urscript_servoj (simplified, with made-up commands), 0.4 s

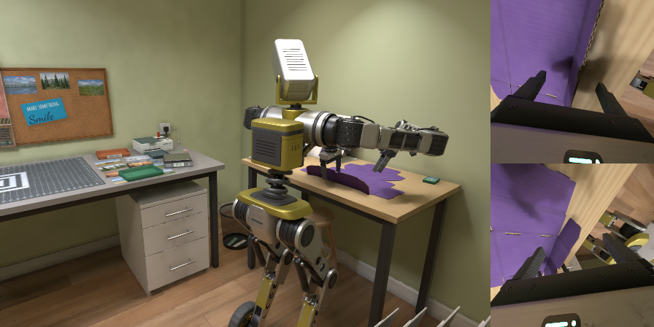R joints 80 44 -82 85 113 -100 107, 413 -186 113, -45 25 -85, -82 -50 29, 110. L joints 79 23 -93 108 68 -84 -11, 401 30 46, 17 -2 -99, -98 13 -17, 95. Torso joints 356. Base. Camera -928 -712 531, 67 68 -29, 71 -70 1
right: servoj([1.4013, 0.7593, -1.4395, 1.4834, 1.9661, -1.7514, 1.8599])
right: rq_move(0)
left: servoj([1.3742, 0.4005, -1.6209, 1.8889, 1.1910, -1.4724, -0.1876])
left: rq_move(34)
set_torso([0.356])
set_base([0.000, 0.000, 0.0000])

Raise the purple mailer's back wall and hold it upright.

right: servoj([1.3548, 0.7399, -1.4249, 1.3159, 2.0817, -1.7858, 1.9108])
set_base([0.000, 0.000, -0.0003])
